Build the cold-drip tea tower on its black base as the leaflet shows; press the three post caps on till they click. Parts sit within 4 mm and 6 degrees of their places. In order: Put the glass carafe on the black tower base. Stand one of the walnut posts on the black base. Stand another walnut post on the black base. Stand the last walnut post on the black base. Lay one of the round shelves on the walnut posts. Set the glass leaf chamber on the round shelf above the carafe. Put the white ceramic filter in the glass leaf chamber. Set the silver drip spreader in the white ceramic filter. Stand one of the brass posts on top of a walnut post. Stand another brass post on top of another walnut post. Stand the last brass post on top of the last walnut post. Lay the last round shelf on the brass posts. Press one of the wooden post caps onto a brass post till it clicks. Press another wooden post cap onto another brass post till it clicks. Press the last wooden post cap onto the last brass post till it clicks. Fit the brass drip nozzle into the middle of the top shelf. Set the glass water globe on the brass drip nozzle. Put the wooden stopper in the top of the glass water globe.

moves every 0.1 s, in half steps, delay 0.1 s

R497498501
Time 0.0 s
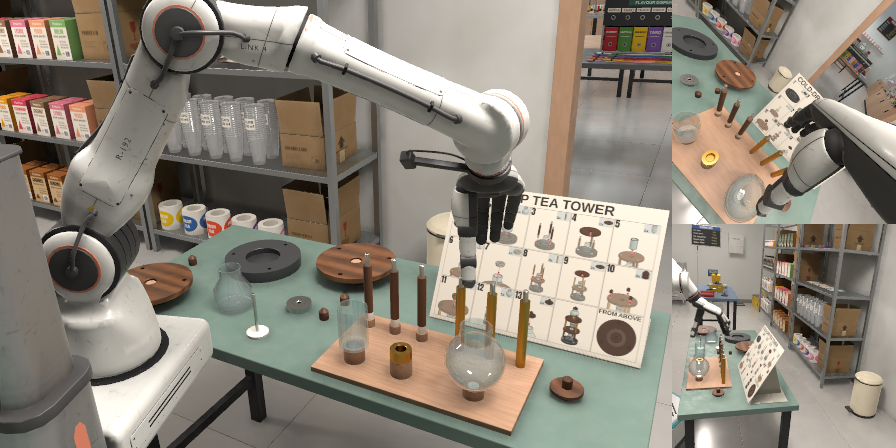C524 R553620486499600500522500597136t521485675i530648677m506649678r482650673l460647646e454519451

hold
Ri501500500m501500500r500485502l500497502
Ri503500500m502500500r501441491l502469509
Rm503500500r502417458l509424494
Ri502501500r503433425l510416454
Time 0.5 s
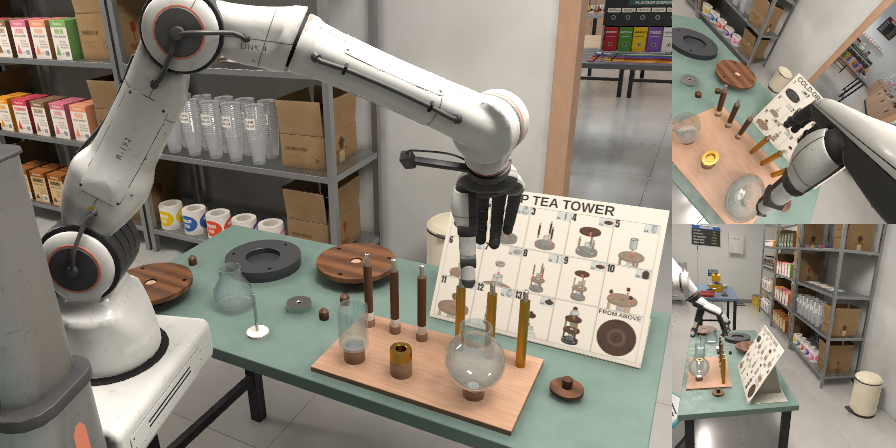C524 R553620486499600500522500597136t521485675i532648677m507649678r483604669l462623654e454519451

Rr502472437l506449436
Rr501496469l501488453
Rr501500493l500501482
Ri501499500r501500497l501501493
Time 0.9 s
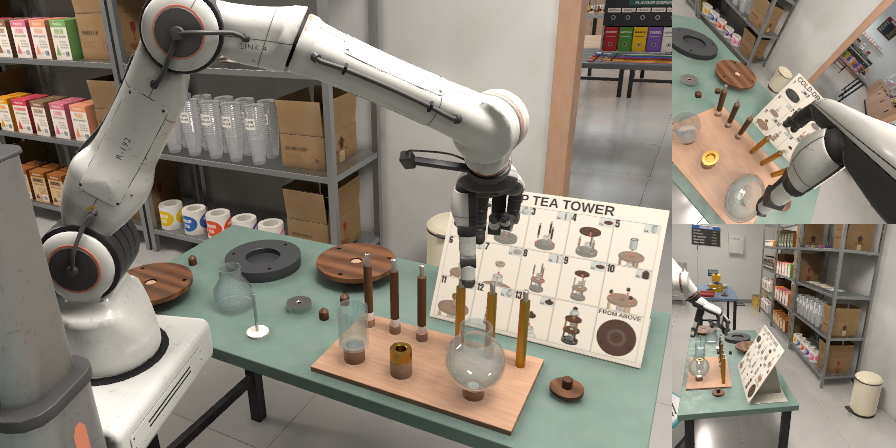C524 R553620486499600500523500597136t521484675i533648677m509649678r485557596l469554590e454519451

R490500506500498500500t500506502i501494501m500494500r500500498l501501496
R472504516500496500500t500511501i500490500m500488500
R450508531500492500500t500511501i500494499m500488500
R430510545500488500500t500511500i500496498m500488500l500500499
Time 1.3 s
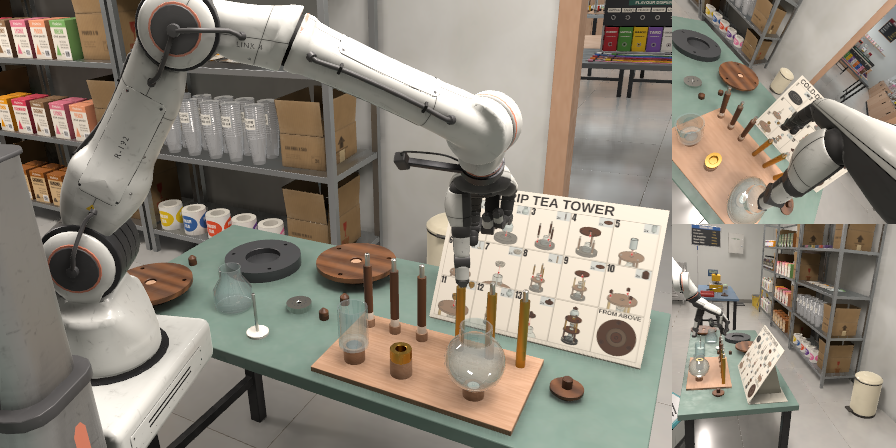C524 R549621488499600500521500598123t522493677i533636680m509640678r486557594l470555585e453519452

R417514551500486500500t500511500i500493499m500488500
R411516555500486500500t500511500i500489500m500488500
R411518555500486500500t500511500i500489500m500488500
R410518556502484501500t500511500i500489500m500488500
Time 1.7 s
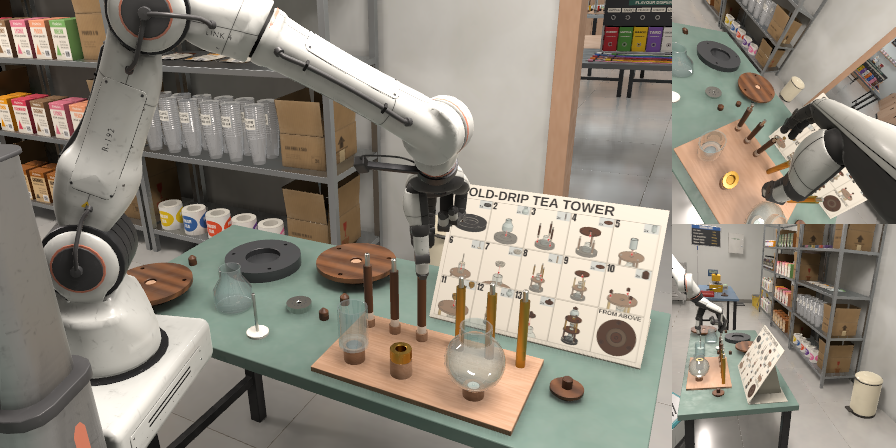C524 R531625500500600500510500599097t522507677i533626678m509624678r486557594l469555585e443514455

R410516556502482501500t500510500i500489500m500495500
R410516556502482501500t500508500i500496500m500495500
R410518556501482503500t500503500i500496500
R410518556501482503500t500498500i500499500m500499500
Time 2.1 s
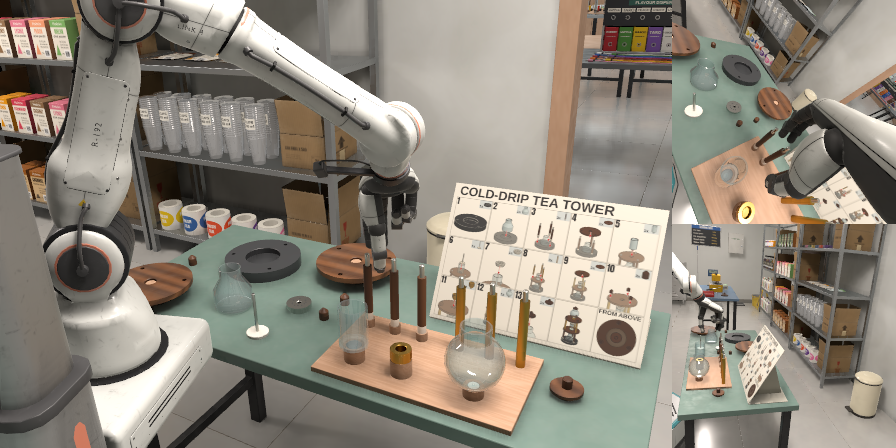C524 R512629512500600500497500600075t522519677i533616678m509615678r486557594l469555585e434510457

R410518556502480501500t500506499i500495499m500497499r500500498l501500499
R410518556502480501500t500502500i500499500m500499500r500501500l501500500
R410520556502478501500t500506500i500497500m500496500r500500499l501500499
R410520556502478501500t500498500i500501500m500501500r500500501l500500501
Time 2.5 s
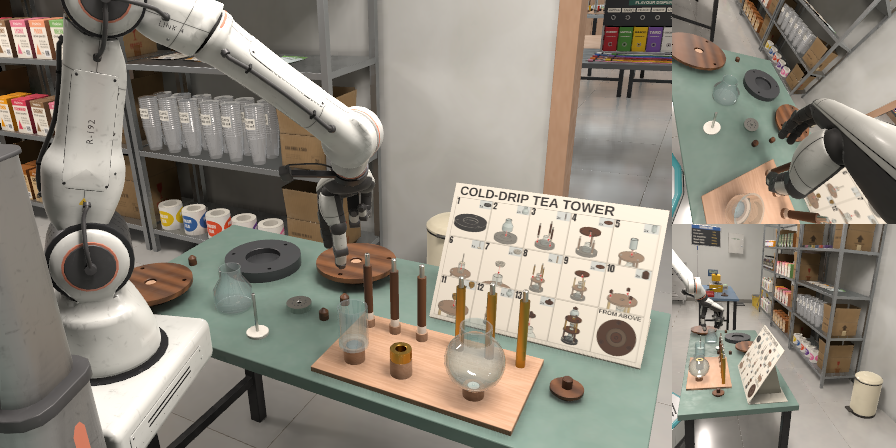C524 R492633524500600499482501598070t522521677i533612678m509613678r486557593l470555584e427508459

R411520555502478501500
R412520556503476502500
R412520556502476504500
R411522555501476503500
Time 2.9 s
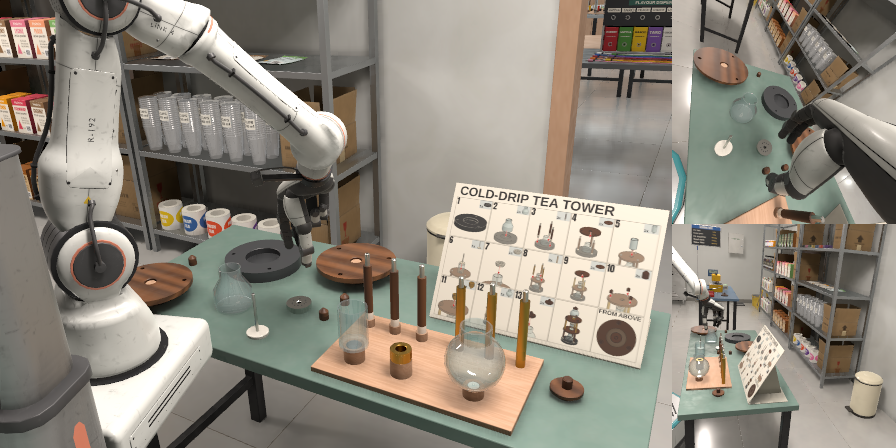C524 R473638536501600499465501594072t521520676i533613678m509613678r486557594l470555585e423508462

R411524555502476501500
R411524557503478502500
R414522557503480502500
R412524556503482502500
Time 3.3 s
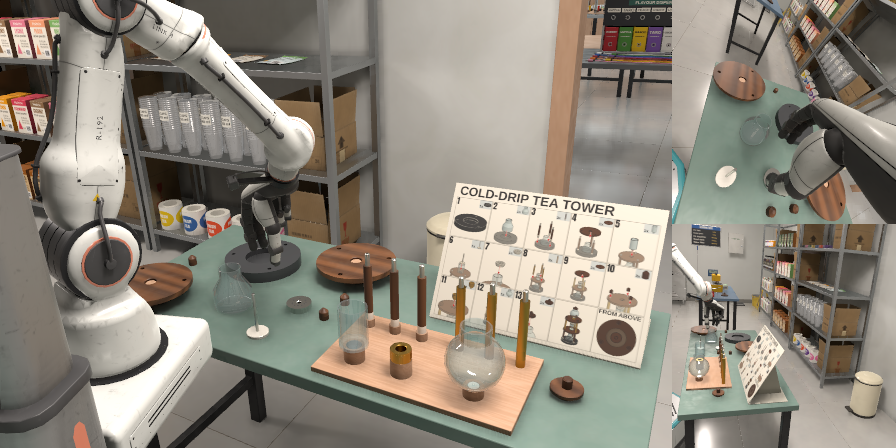C524 R453643548501600499450501586072t521520676i533613678m509613678r486557594l470555585e422509467

R416526553503484502500
R423526550503484502500
R440524539503488502500
R459522527503494502500
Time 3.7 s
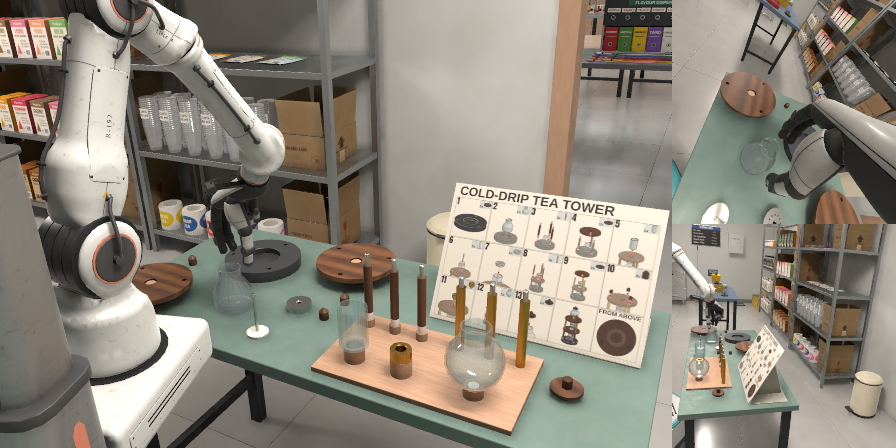C524 R436649559501600499439501579072t521520676i533613678m509614678r486557594l470555585e422510474

R479514516
R494504506
R502498501502500501500
R501498498
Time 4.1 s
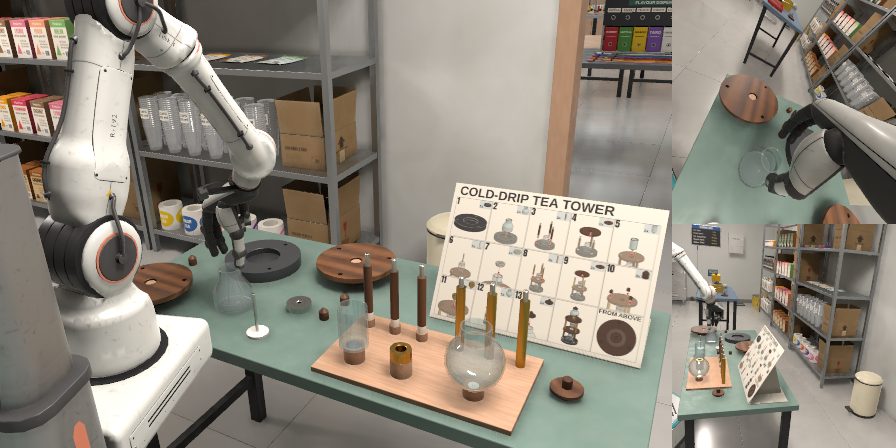C524 R432652562500600500438500578072t521520676i533613678m509614678r486557594l470555585e422512478

Rt500501500
R500510496t500505500i500495500m500496500
R502526492501498503500
R502538492t500505500i500496500m500496500
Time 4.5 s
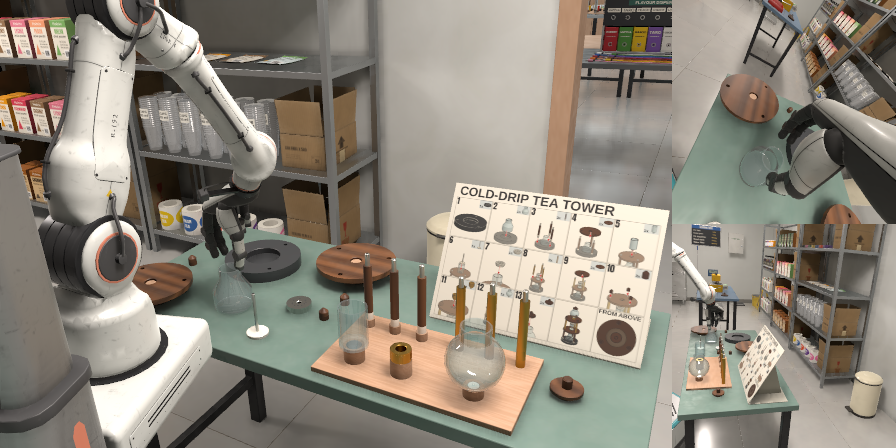C524 R432654561500600500437500578067t522523676i533610678m509611678r486557594l470555585e423512479

R500540496t500504500i500496500m500496500
R499528497i500496500m500496500
R501512498t500503500i500496500m500496500
Rt500503500i500496500m500496500
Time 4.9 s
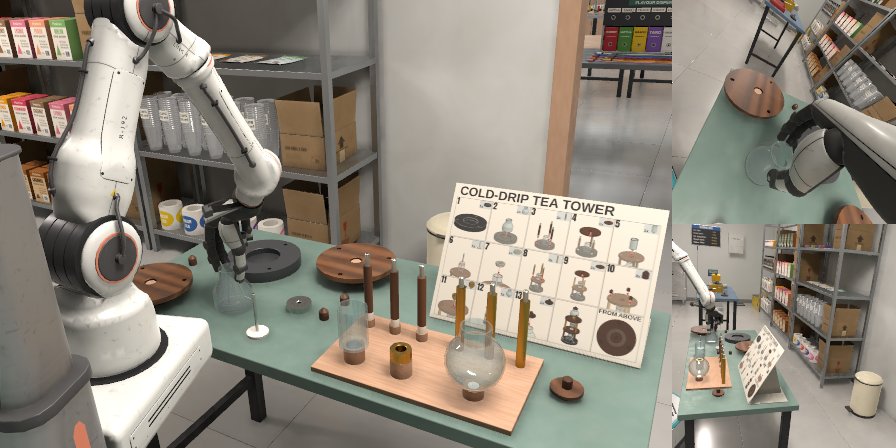C524 R432661561499600500437499578057t522527676i533605678m509606677r486557594l470555585e426515484

Rt500504500i500496500m500496500
Rt500504500i500496500m500496500
Rt500504500i500496500m500496500
Rt499504500i500496500m500496500
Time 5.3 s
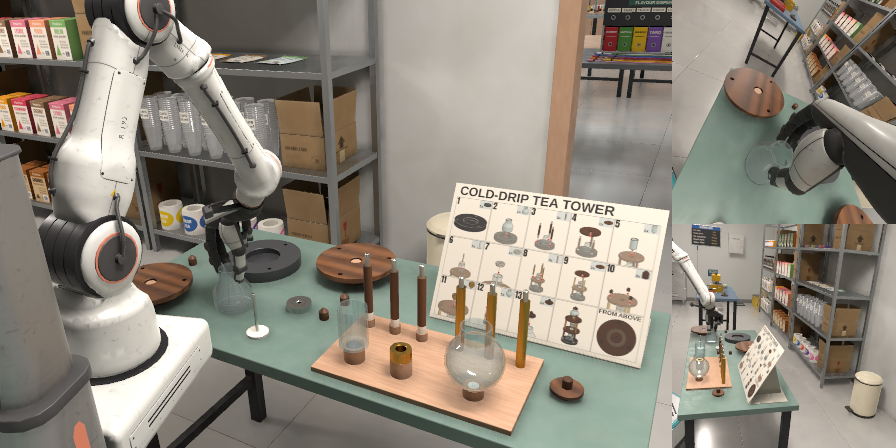C524 R432661561499600500437499578048t522531677i533600678m508601677r486557594l470555585e427515484

Rt499499500i500501500m500496500
Rt500501500i500499500m501500500
Rt501509498i500496499m500498499r500500498l501500498
Rt501517497i499492499m500495498r500500496l501500496
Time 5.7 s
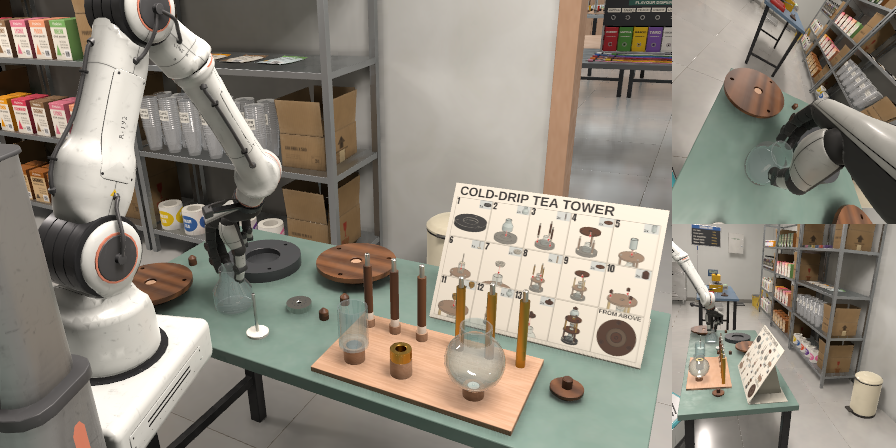C524 R432661561499600500437499578047t521531677i533600678m509599678r486557594l470555585e427515484

Rt502520496i499491498m500492498r500500496
Rt502518496r500500496l501501496
Rt502518496i499490498m500491498r500500496l501501496
R498498499r500501496
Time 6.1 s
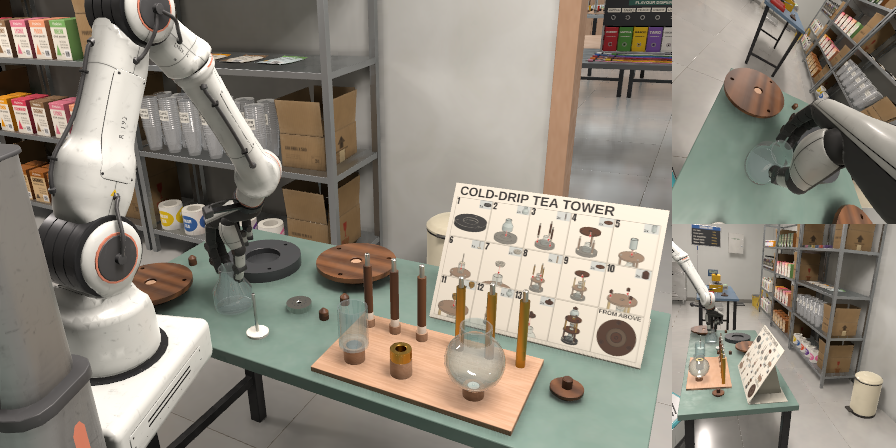C524 R432661561499600500437499578044t522534676i534599678m509598678r486557589l470556580e427515484

Rr500501496l500501497
Rr500501496l500501497
hold
R501498498r499501496l500501497
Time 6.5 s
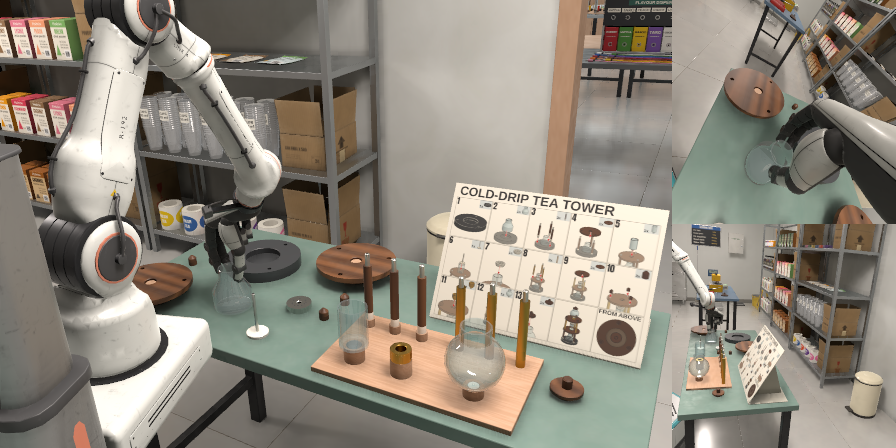C524 R432661561499600500437499578044t522533676i534599678m509598678r486558584l470557576e427515484

hold
R500494500
R501482503r500502499l500501499
R502470513
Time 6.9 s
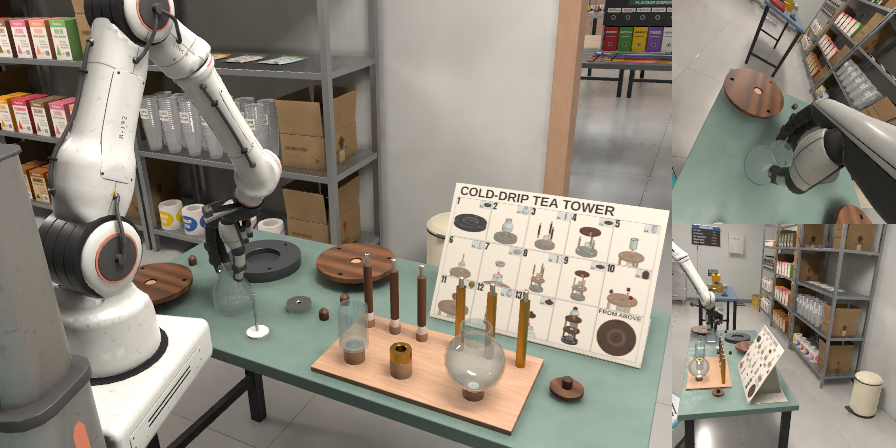C524 R432660561499600500437499578044t522533676i534599678m509598678r486558581l469558573e426515484

R505458535
R510452559m499491497r500502499
R515450578
R517454586
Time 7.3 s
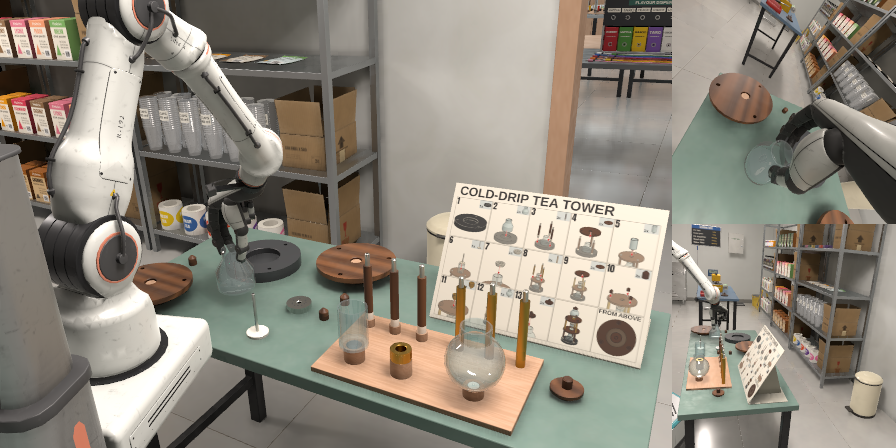C524 R434651570499600500437499578044t522533676i534599678m509598678r486561580l469559573e425514483

R520460593502502501500
R522472594
R526490596
R526506596
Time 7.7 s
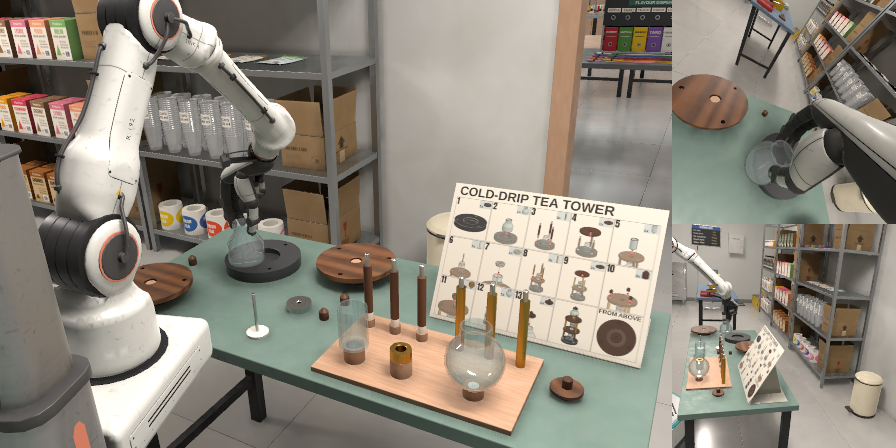C524 R438644591499600500437500578044t522533676i534599678m508598678r486561579l469559572e427518492

R521518588
R515522578
R510522554
R505518531
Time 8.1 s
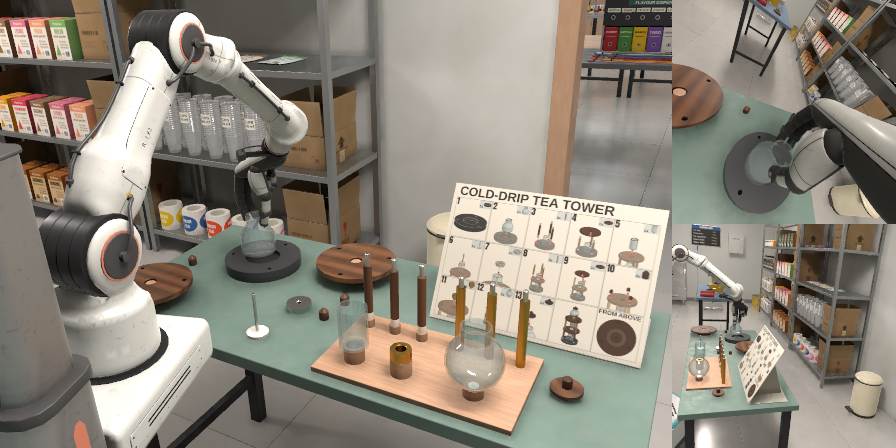C524 R442649610499600499437500578044t522533676i534599678m508598678r486561579l469559572e432529506

R502510513
hold
hold
hold
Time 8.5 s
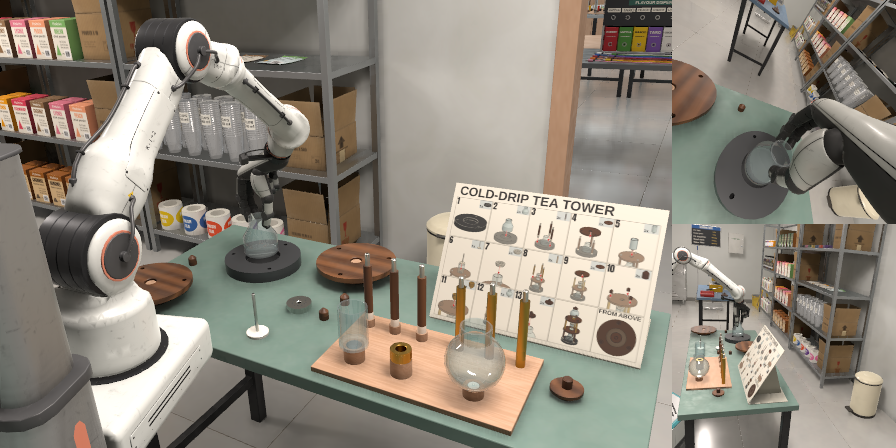C524 R443651613499600500437499578044t522533676i534599678m508598678r486561579l469559572e433533509

hold
R502500497
R503504495503500499500
R503510495
R502514497
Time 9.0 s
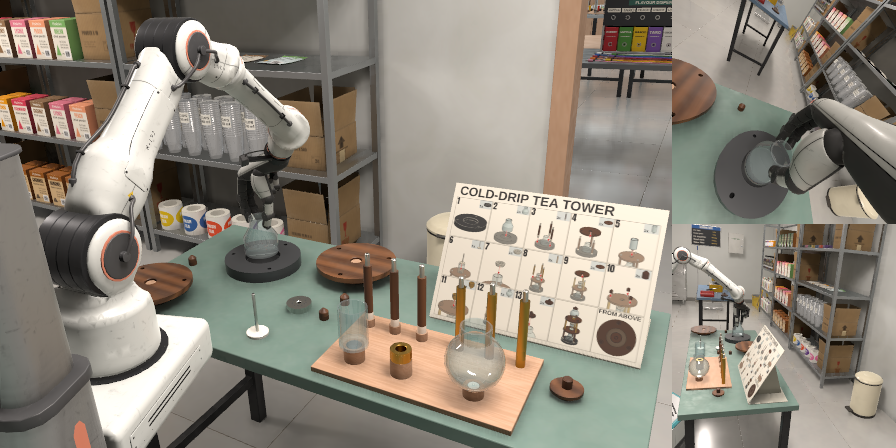C524 R443652612499600501438498578044t522533676i534599678m508598678r486561579l469559572e433533509

R499518497
R499518497
R499518497
R501516498
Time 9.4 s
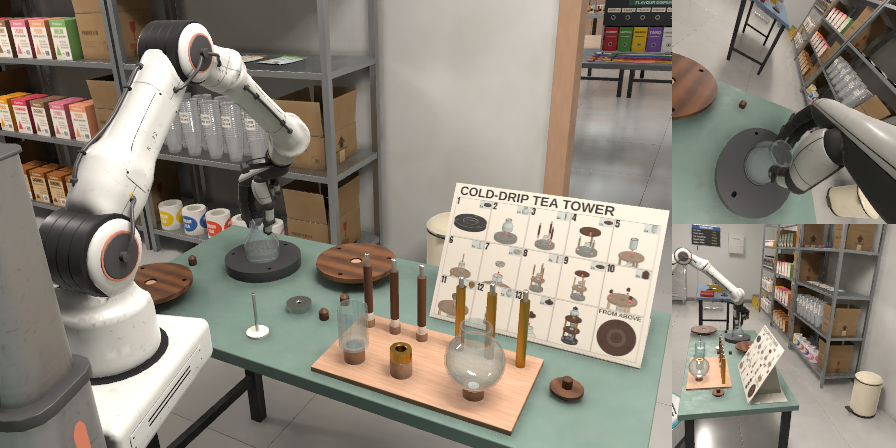C524 R443656612499600502437498578044t522533676i534599678m508598678r486561579l469559572e434534510

hold
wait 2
R499500497t501514498i499492499m500494498
Rt500505499i500497499m500498499
Rt500499500i500501500m500501500
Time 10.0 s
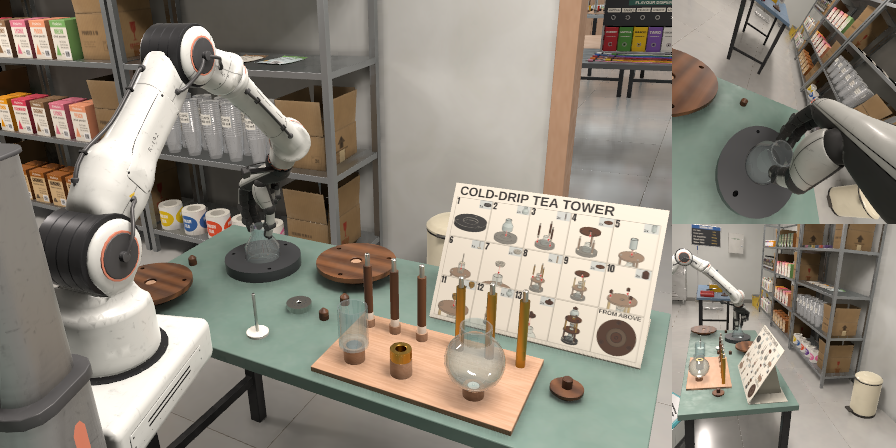C524 R443658612499600502438498578044t522533677i534599678m508598678r486561579l469559572e434535511

Rt500499500i500501500m500501500
Rt500498500i500502500m500502500
Rt500498500i500502500m500502500
Rt500494500i500506500m500506500r500499502l500499502
R500498500t500493500i500507500m500508500l500500504
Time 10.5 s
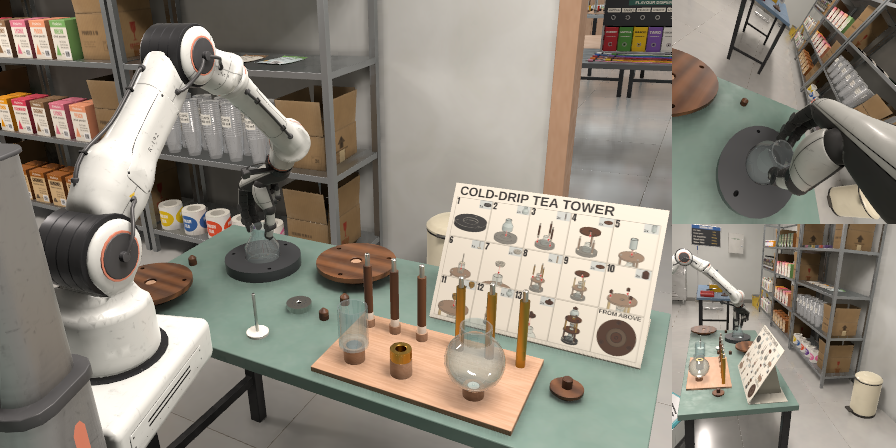C524 R443658612499600502437498578050t522530677i534602678m508602678r486561579l469559573e434535511

Rr500497508l500499505
Rr500498505l502496506
Rr500496506l502497507
Rr500498505
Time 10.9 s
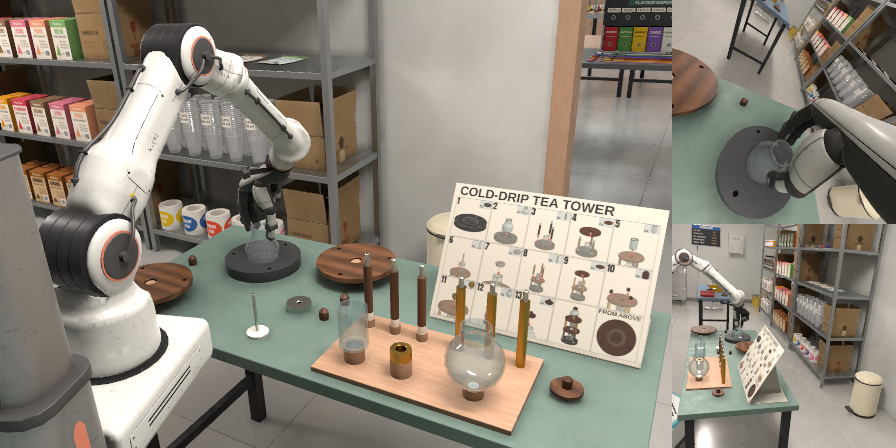C524 R443658612499600502437498578063t522524677i534609678m508609678r486558587l469556579e435535511

R499494497
R499482497m501500500r500500503l500500502
R501468498r500501502
R501460498r500501502
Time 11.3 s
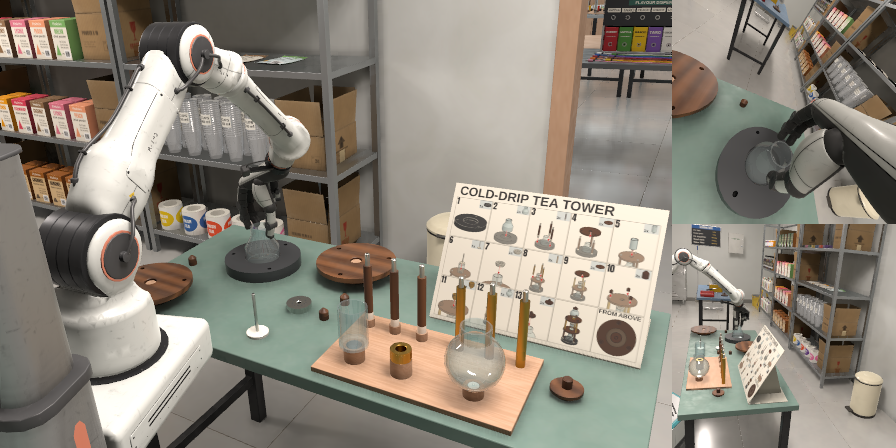C524 R443656612499600502437498578064t522524677i534609678m509609678r486556592l470555584e434534511

R501464498
R498478499
R498492499499500502500
hold
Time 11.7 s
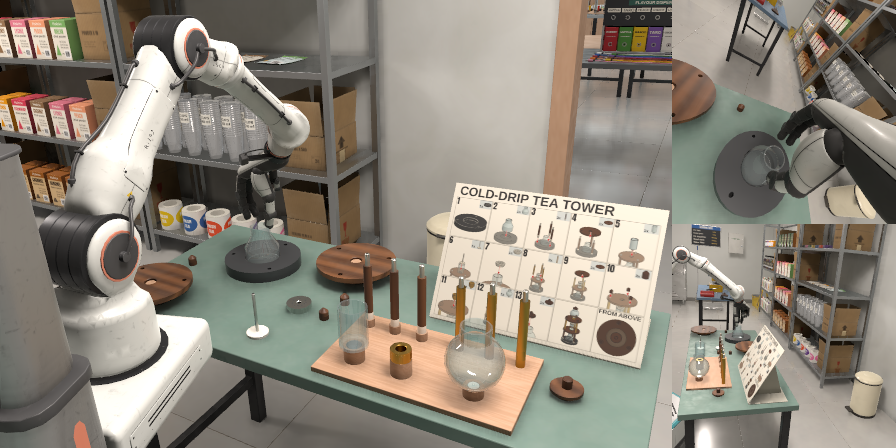C524 R443650612499600502438498578064t522524677i534609678m509609678r486557593l470555584e433532508

hold
R511490485t500503500i500497500m500497500
R521480471t500508500i500491500m500492500
R539468453500502500500t500512500i500488500m500488500
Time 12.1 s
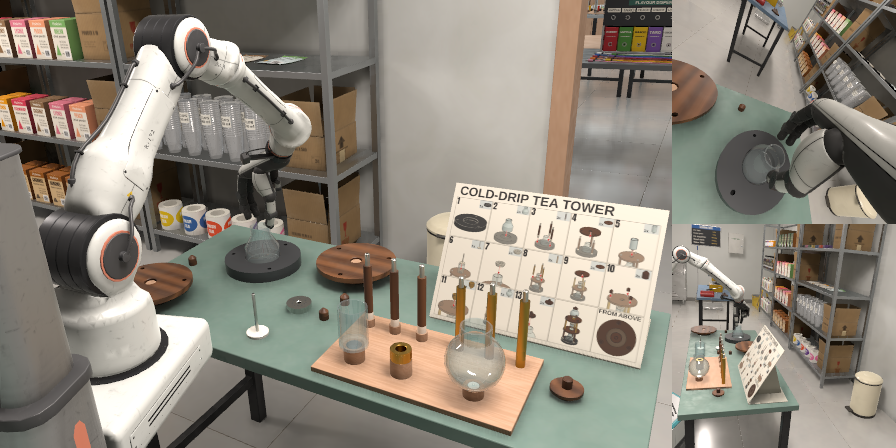C524 R445649610499600501437498578060t522525677i534607678m509607678r486557593l470555584e433531508

R549464438500504500500t500511500i500494500m500489500
R558464427500504500500t500503500i500495500m500495500
R561464422498504499500t500503500m500498500
R565464420497506501500t500501500m500499500
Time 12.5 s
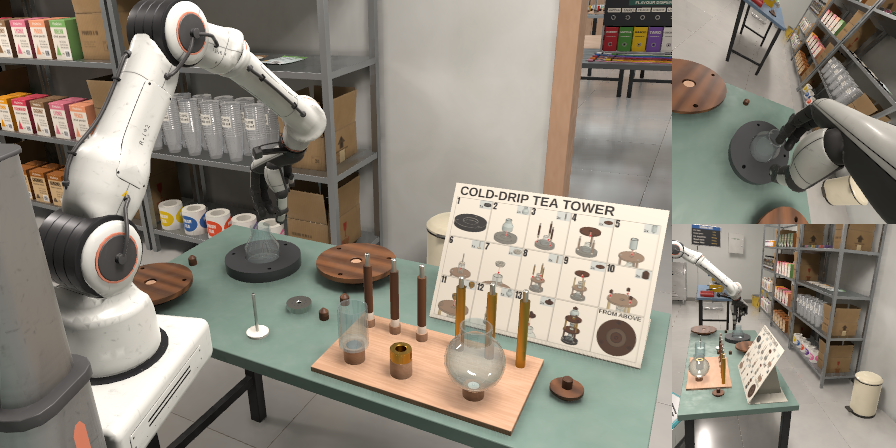C524 R456642597499600503440497580039t522536677i534596678m509595678r486557593l470555584e435525498

R565464420497506501500t500508499i499496499m499495499r500501498l501500498
R565466420496510500500t500501500i500499500m500499500r500500501l501500500
R562468420496514500500m500501500l500500501
R561474418496520500500l500500501
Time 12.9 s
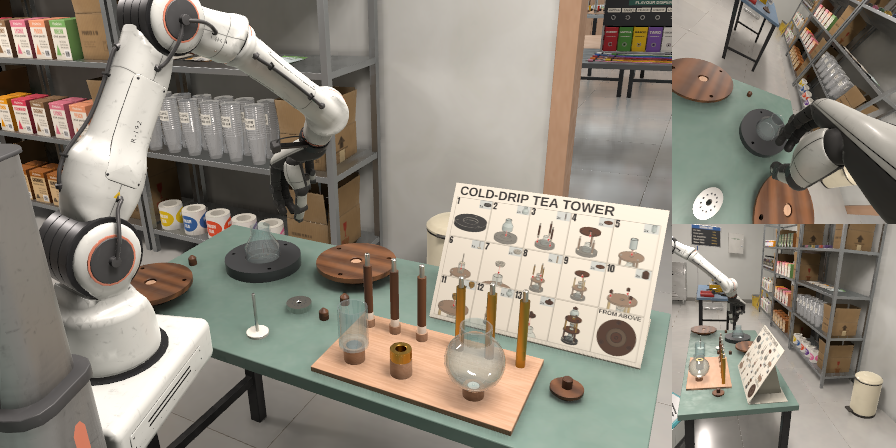C524 R470634580499600502445498584032t522540676i534594678m509593678r486557593l470555584e436519487

R564482417497526498500
R565488415497526498500
R565492415497522501500
R568494414497518501500
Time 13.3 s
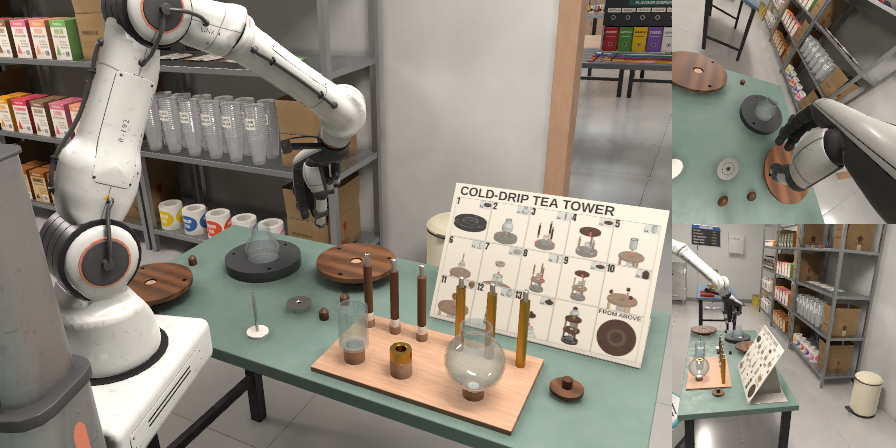C524 R484631562499600502461498592035t522538677i534594678m509594678r486557594l470555585e435514476

R568494414497516498500
R567494416497516498500
R566496418497516498500
R562498420497514498500
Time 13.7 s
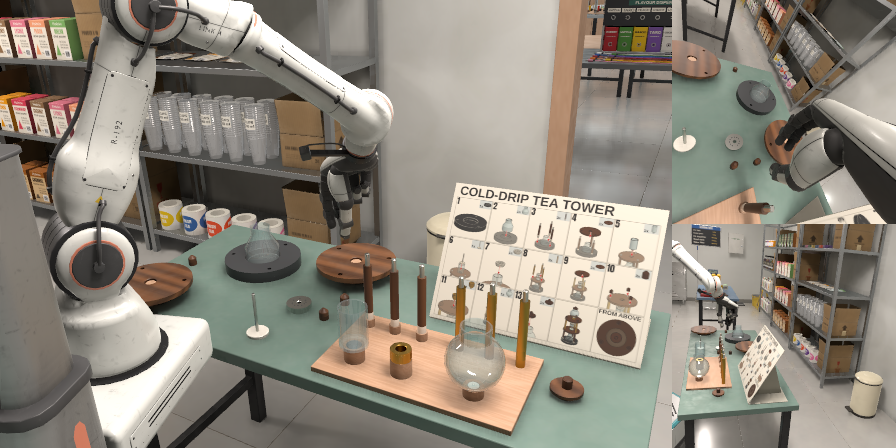C524 R498630544499600501473498596035t522538677i534594678m509594678r486557594l470555585e436513469

R554502430497510501500
R542506448497508501500
R526510467498506499500
R512506484
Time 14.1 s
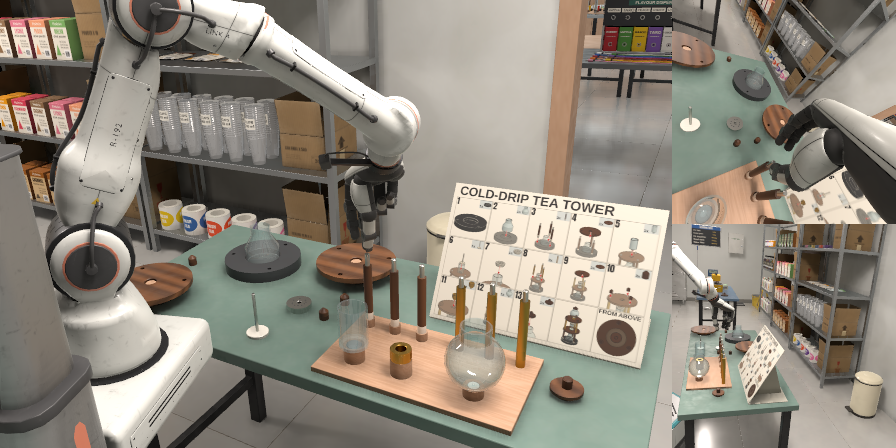C524 R509631531499600501480499598035t522538677i534594678m509594678r486557594l470555585e440513465

hold
hold
R500498500498500499500
hold
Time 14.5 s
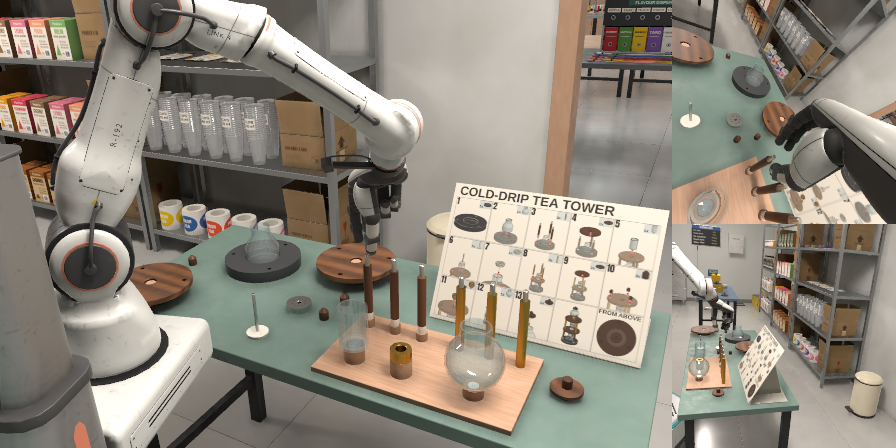C524 R510631530499600501481499598035t522538677i534594678m509594678r486557594l470555585e440513464

R498502499t500503500i500497500m500498500
R497518501t500505500i500494500m500495500
R496536502498500499500t500505500
R496554502t500505500i500494500m500495500
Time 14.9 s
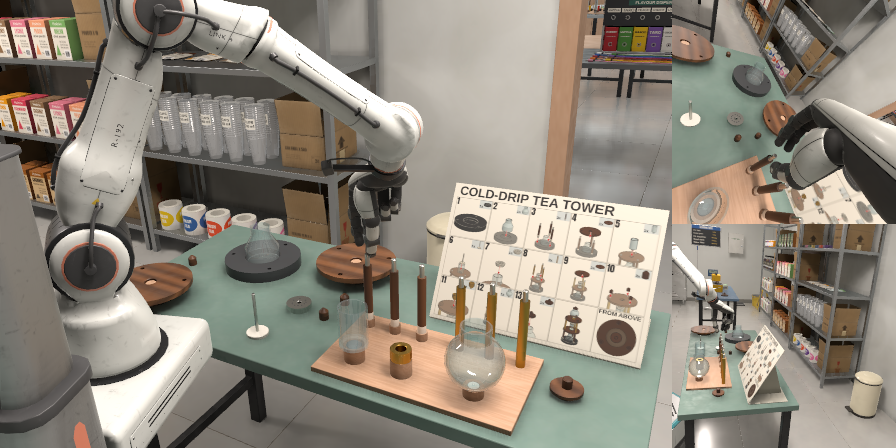C524 R510634530500600500481500598027t522542677i534590678m509591678r486557594l470555585e441514465

R497562501t500504500i500494500m500495500
R498556499t500504500i500494500m500495500
R498542499t499504500i500494500m500495500
R498520499t499504500i500494500m500495500
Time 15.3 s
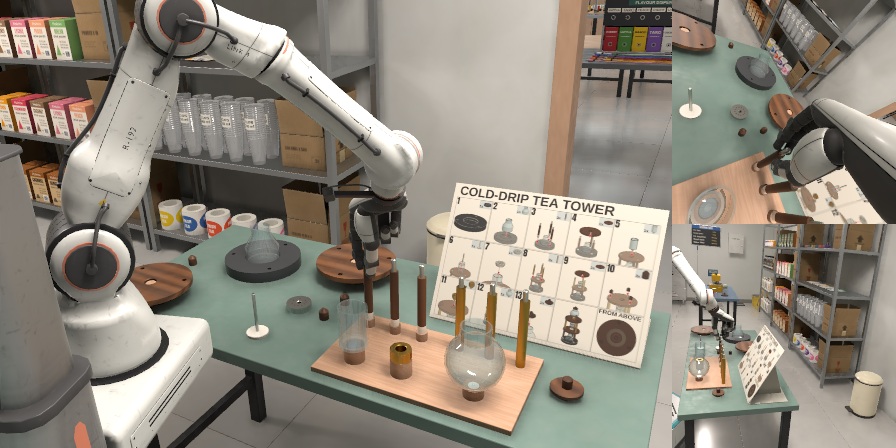C524 R510646530500600499481501598015t522547677i534583678m509585678r486557594l470555585e447517468

Rt500505500i500494500m500495500
Rt500500499i499493499m500495500
Rt501505498i499497498m500498498r499500499l500500499
Rt501512497i498496498m500497498r499500496l500500496
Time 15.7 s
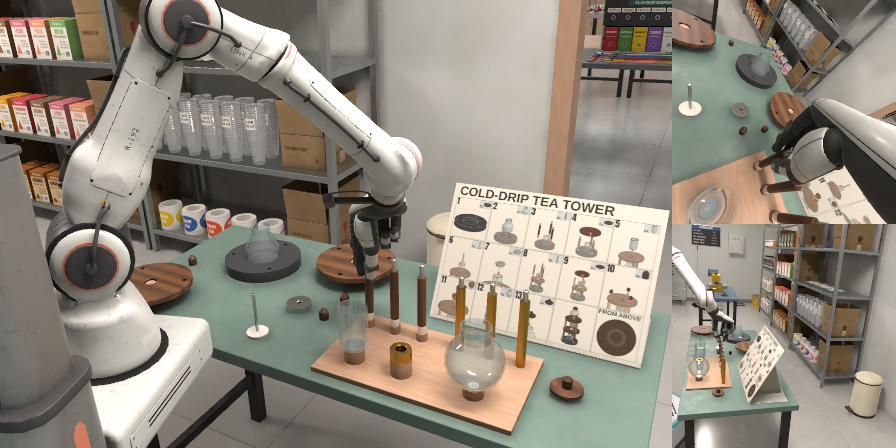C524 R510648530500600499481501598009t521547677i534576679m509580678r486557594l470555585e448518468

R498498499t502518495i498496498m499496497r500500496l501500496
Rt501515496i498494498r500500496l501501496
Ri499492497m500493497r500500496l501501496
R498496499r500501496
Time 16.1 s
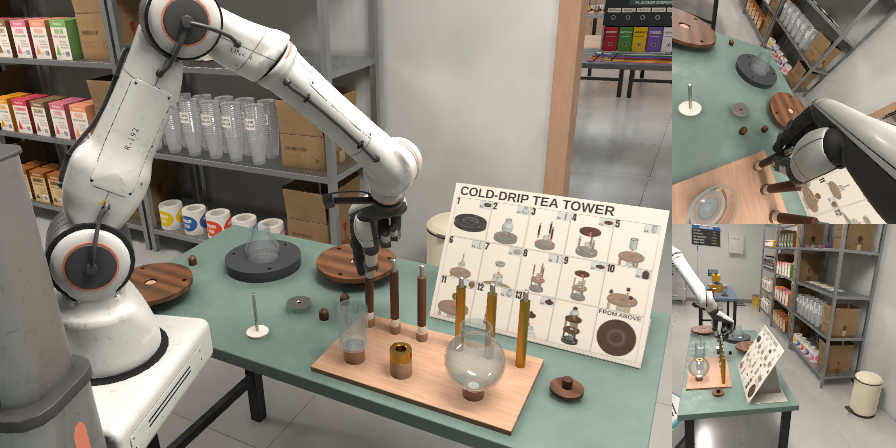C524 R510648530500600499481501598007t522552676i533578678m508581677r486557589l470556580e448518468

R498480499r500501496l501501497
R498464499r500501496l500501497
R497458501
R493464508r500501496l500501497
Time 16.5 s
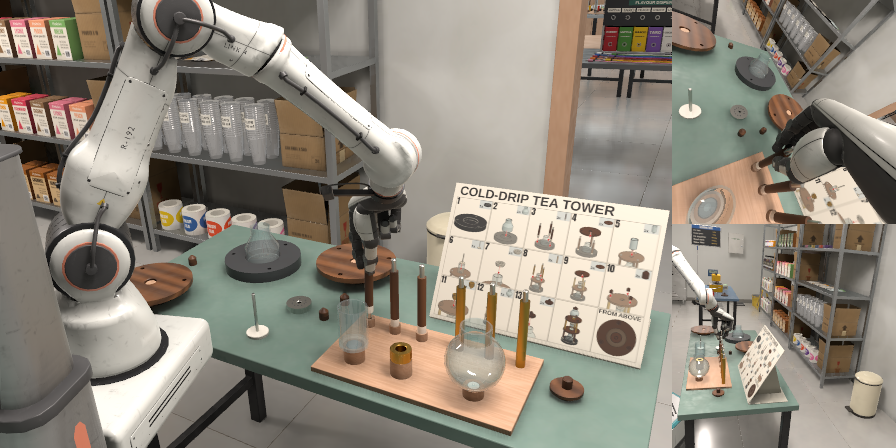C524 R510643530500600499481501598006t522551676i534577678m509581678r486557584l470558576e446516467

R482472527
R470478548500498500500
R458482568500496500500m499492497r499502499l500501499
R449484584502496501500
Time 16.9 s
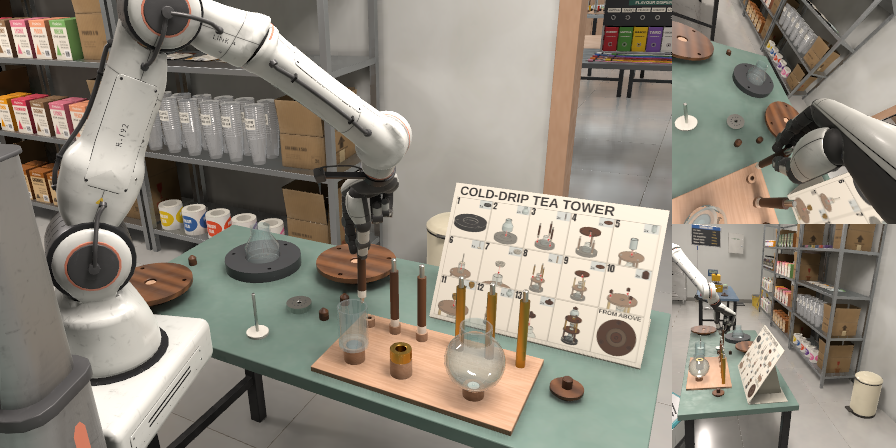C524 R505638537500600499480501598006t522551676i534577678m509581678r486558581l469559573e442515468

R445486588502496501500
R445486588503494499500t500514496i498494498r500502499
R446488589
R448492590502496501500
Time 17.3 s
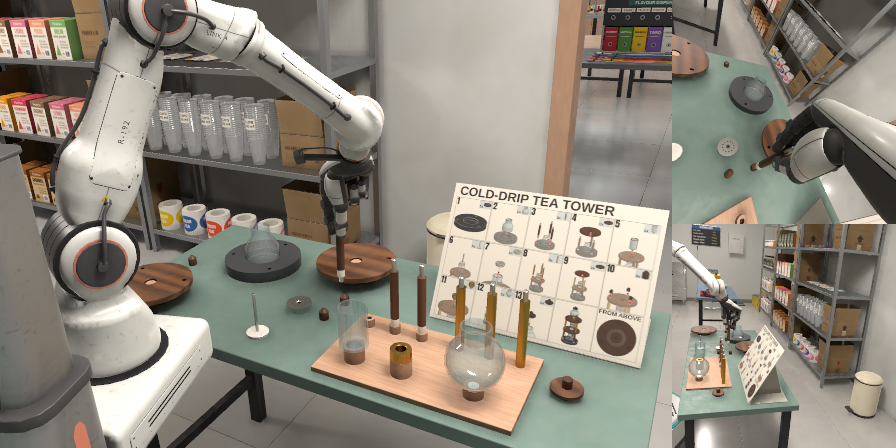C524 R494635557500600499477501597006t522552676i534577678m509581678r486561580l469560572e438514473

R448494590503496502500
R450496591504496500500
R451496592504496500500
R455500594
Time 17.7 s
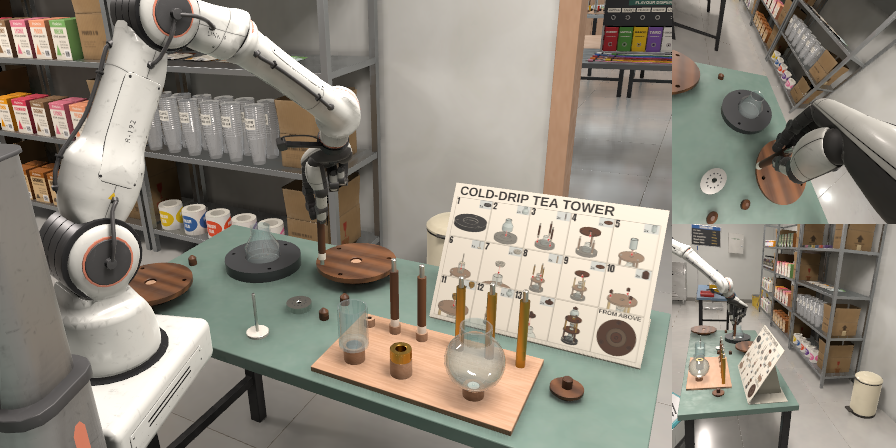C524 R483634577500600499474500596006t522552676i534577678m509581678r486561579l469560572e436516481

R457506595504496500500
R457508595504494500500
R458510593504492500500
R454510591504490500500
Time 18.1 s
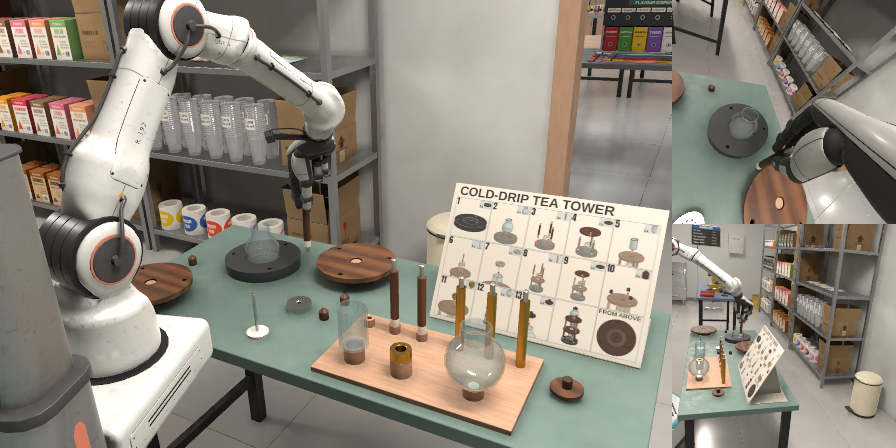C524 R473636598499600500470500595006t522552676i534577678m509581678r486561579l469560572e437521491

R451512589504488500500
R450512587504486500500
R451514580504486500500
R455514571504488500500t499513496m500492496
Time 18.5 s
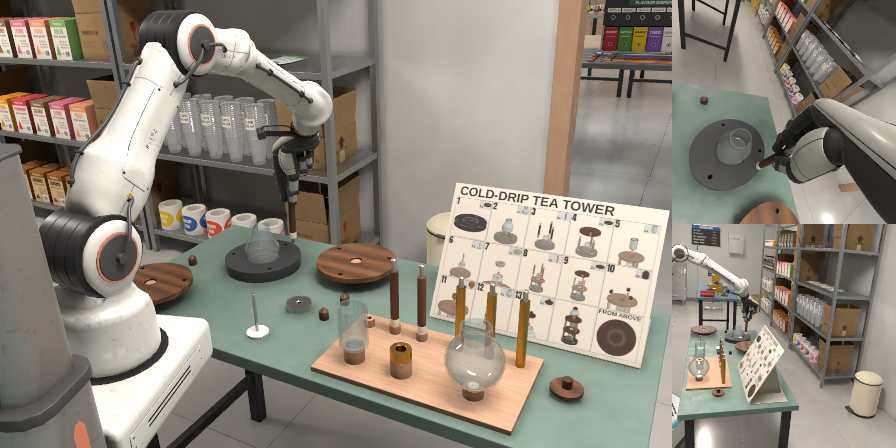C524 R463638617499600500461499592006t522552676i534577678m509581678r486561579l469560572e437530504

R466514552504490500500
R478514531
R492510514
hold
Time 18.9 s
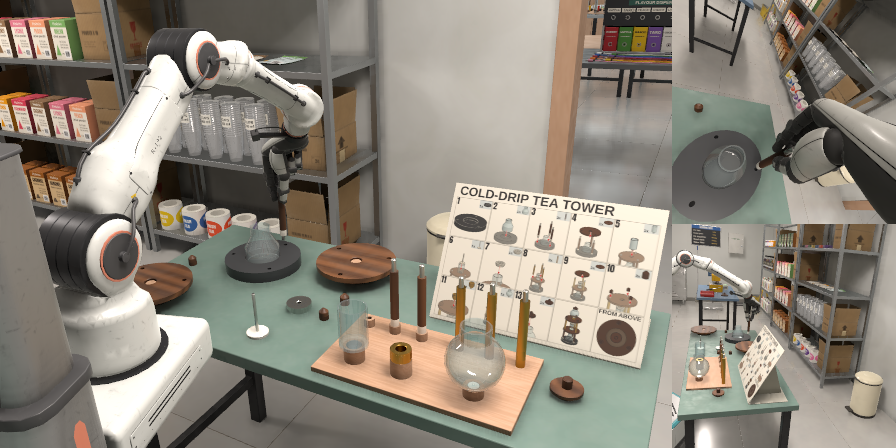C524 R456642627499600501455498589006t521552676i534577678m509581678r486561579l469560572e436537512

hold
hold
hold
R500502496499498497500
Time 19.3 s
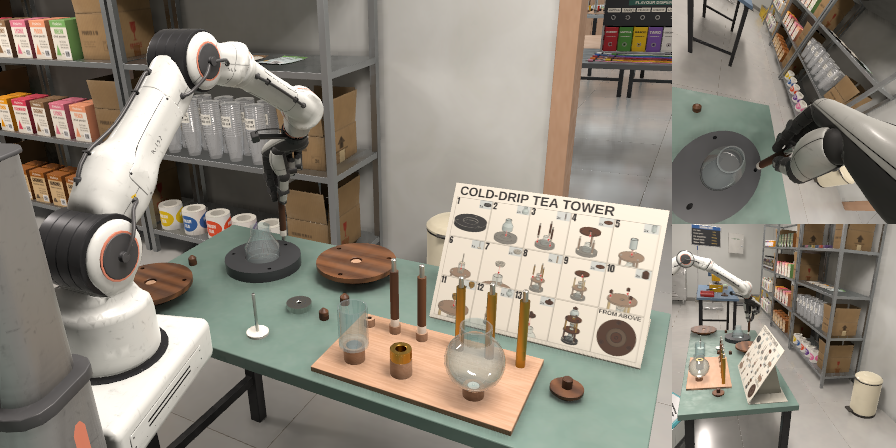C524 R456642627499600502456497590006t521552676i534577678m509581678r486561579l469560572e436538513

R500506493499498495500
R499510495500500496500
R499514497
R499516497
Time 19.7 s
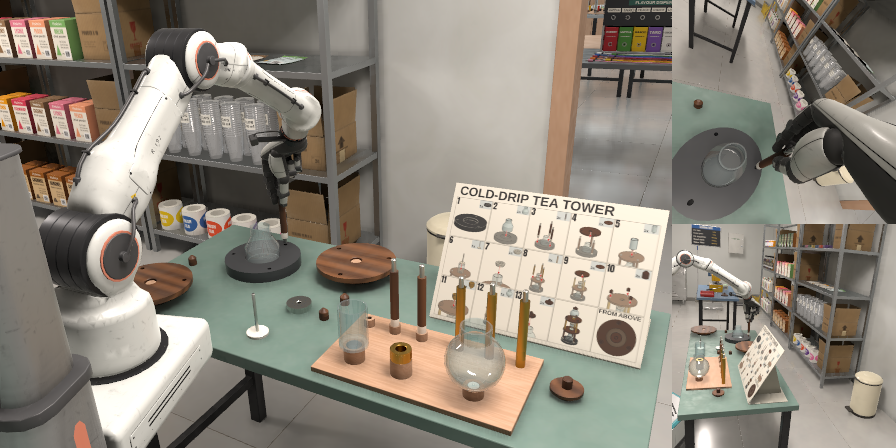C524 R456644627501600502455499589006t521552676i534577678m509581678r486561579l469560572e436537513

R501518498
R501516498
R501516498
R498508499
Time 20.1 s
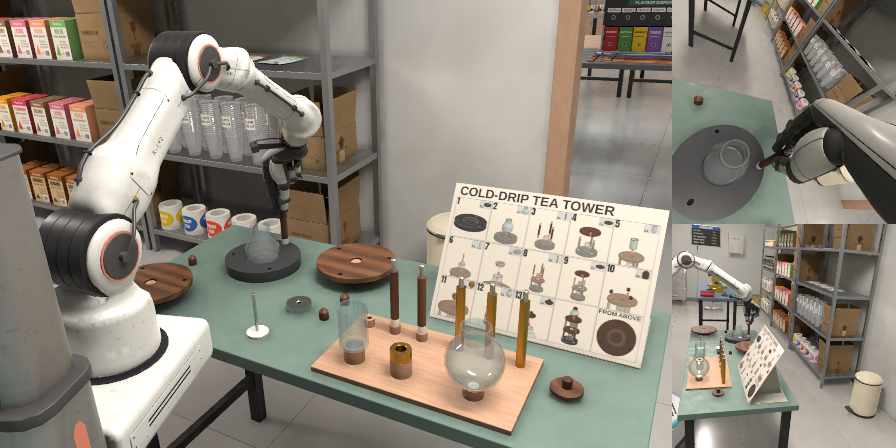C524 R456648627501600502455499589006t521552676i534577678m509581678r486561579l469560572e436539514

hold
R499500497
hold
Rt499510497i499496499m500494497
Rt500503499i500499499m500498499
Rt500499500i500501500m500501500
Rt500499500i500501500m500501500
